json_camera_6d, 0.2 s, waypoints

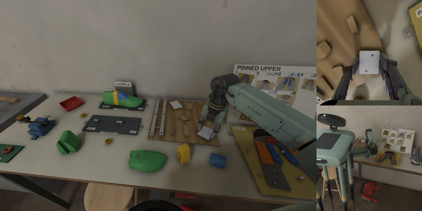R 233 116 584, 0 77 64, 80 38 -46, 52. Base. Camera 490, 0 -77 -63
{"arm": {"position": [0.233, 0.116, 0.584], "rotation": [0.595, -0.511, 0.620, 0.803, 0.379, -0.460], "gripper": 0.052}, "base": [0.000, 0.000, 0.000]}

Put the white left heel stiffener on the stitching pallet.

{"arm": {"position": [0.233, 0.115, 0.583], "rotation": [0.595, -0.511, 0.620, 0.804, 0.377, -0.460], "gripper": 0.038}, "base": [0.000, 0.000, 0.000]}
